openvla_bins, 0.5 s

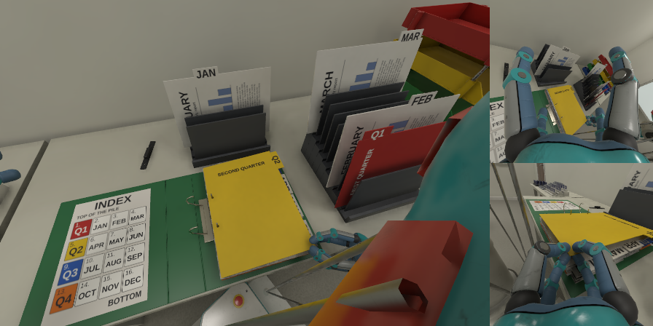R 150 180 411, -96 -11 24, 26 -21 94, 10, tips 0 -12 121, 11 0 123, 0 12 122, -10 0 122. L -310 -36 204, 52 -55 66, 9 -73 -68, 126, tips 0 73 123, 73 0 123, 0 -73 123, -73 0 123. Base. Head -40 52. Camera 1213, 0 -62 -79

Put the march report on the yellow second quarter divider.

168 112 93 140 114 105 34 128 125 129 132 128 128 128 131 129 123 128 128 128 128 128 128 128 128 255 128 128 128 128 128 128 128 128 128 128 128 128 128 128 128 128 128
